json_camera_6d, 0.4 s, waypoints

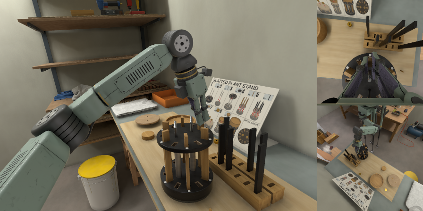R 137 38 582, 36 83 42, 47 23 -85, 8. Base. Camera 1272, -9 -95 -31
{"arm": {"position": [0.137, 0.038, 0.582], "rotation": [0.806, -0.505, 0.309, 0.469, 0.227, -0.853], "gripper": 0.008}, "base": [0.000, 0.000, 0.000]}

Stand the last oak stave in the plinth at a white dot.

{"arm": {"position": [0.138, 0.051, 0.586], "rotation": [0.806, -0.507, 0.305, 0.469, 0.234, -0.851], "gripper": 0.023}, "base": [0.000, 0.000, 0.000]}
